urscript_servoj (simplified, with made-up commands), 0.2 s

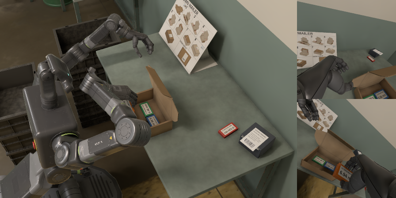R joints 140 28 -84 132 93 -99 108, 348 -58 262, 12 -1 -99, 99 -10 12, 42, tips 14 22 124, 21 78 125, 4 79 126, -13 78 122, -27 76 109. L joints 71 47 -24 97 82 -80 49, 567 213 249, -1 -71 -71, -100 2 -1, 39, tips 15 -20 124, 21 -74 125, 4 -74 125, -13 -75 122, -27 -77 109. Torso joints 190. Base. Camera 72 -1005 1415, 25 60 -76, 91 -41 -3
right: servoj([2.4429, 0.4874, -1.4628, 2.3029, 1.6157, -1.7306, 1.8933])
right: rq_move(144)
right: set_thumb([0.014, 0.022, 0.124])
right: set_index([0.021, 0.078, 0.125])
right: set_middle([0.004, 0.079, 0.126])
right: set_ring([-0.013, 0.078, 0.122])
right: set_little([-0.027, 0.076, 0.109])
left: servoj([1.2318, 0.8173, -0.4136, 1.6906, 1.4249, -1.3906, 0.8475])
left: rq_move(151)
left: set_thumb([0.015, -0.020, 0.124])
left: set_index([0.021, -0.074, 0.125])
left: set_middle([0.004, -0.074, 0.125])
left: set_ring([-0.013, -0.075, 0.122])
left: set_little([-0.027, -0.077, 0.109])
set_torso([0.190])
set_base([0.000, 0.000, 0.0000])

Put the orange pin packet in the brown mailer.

right: servoj([2.3268, 0.4301, -1.5820, 2.2323, 1.4253, -1.6494, 1.8582])
right: rq_move(183)
right: set_thumb([0.015, 0.047, 0.117])
right: set_index([0.020, 0.063, 0.123])
right: set_middle([0.005, 0.071, 0.123])
right: set_ring([-0.013, 0.075, 0.122])
right: set_little([-0.027, 0.075, 0.109])
left: servoj([1.2320, 0.8163, -0.4146, 1.6905, 1.4236, -1.3905, 0.8483])
left: rq_move(150)
left: set_thumb([0.015, -0.020, 0.125])
left: set_middle([0.004, -0.074, 0.126])
left: set_little([-0.027, -0.076, 0.109])
set_base([0.000, 0.000, 0.0002])
